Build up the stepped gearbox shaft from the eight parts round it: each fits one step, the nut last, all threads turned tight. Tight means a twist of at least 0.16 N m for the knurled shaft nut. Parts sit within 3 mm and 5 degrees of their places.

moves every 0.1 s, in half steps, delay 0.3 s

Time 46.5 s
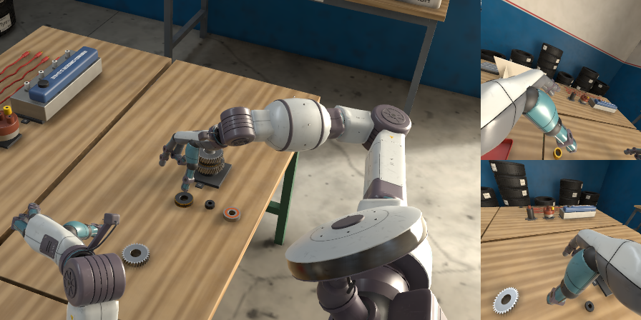C539 R472783576465590474440500580068t522498654i521618655m508555593e617752602 L428728474504554584598515486119t521513652i530370654m506370654e458804367

R432530417499484502500
R432534417499484502500
R431532419500486500500
R431532419500486500500e401532489
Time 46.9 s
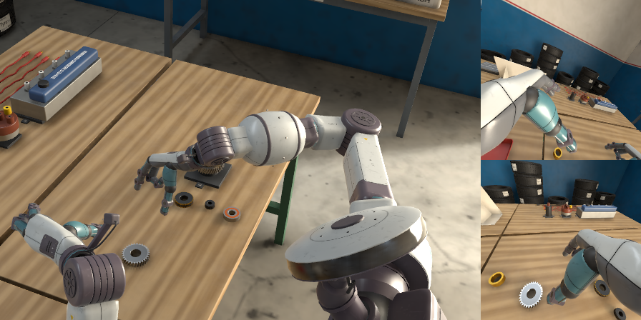C539 R458790559468590470431500572068t522498654i521618655m508555593e598758604 L428728474504554584598515486119t521513652i530370654m506370654e458804367

R432534417500486500500e406532485
R434534418499486502500e408530479
R437532424499488502500e415530477
R446534432502490501500e425528477
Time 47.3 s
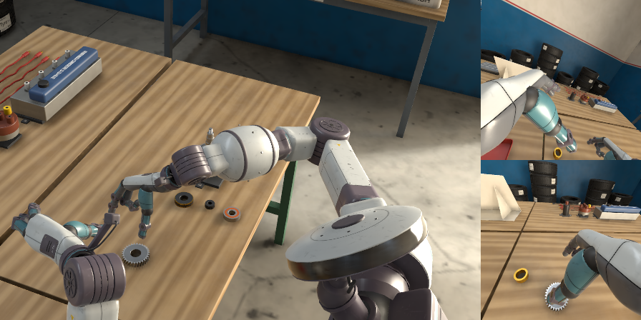C539 R444797541472590467423500564068t522498654i521618655m508555593e578766603 L428728474504554584598515486119t521513652i530370654m506370654e458804367

R460530450502494501500
R475526469499496502500
R490516487499498502500
R498508499
